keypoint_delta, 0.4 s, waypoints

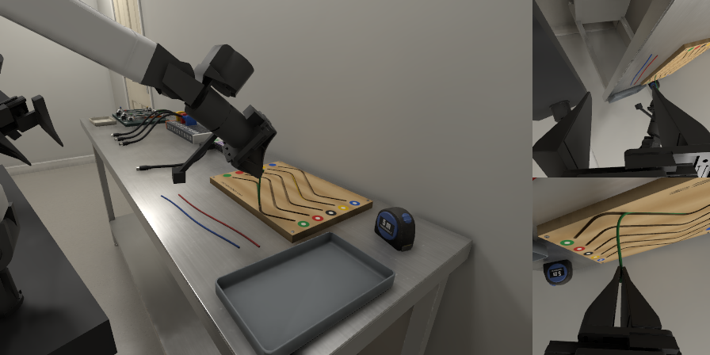R -17 212 543, 63 64 43, -31 -29 90, 3. L -515 204 642, 76 62 -20, 49 -35 80, 75. Camera 319, 1 38 93, 100 -2 0

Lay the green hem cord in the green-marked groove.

R503520483504497496510498488 L500500500
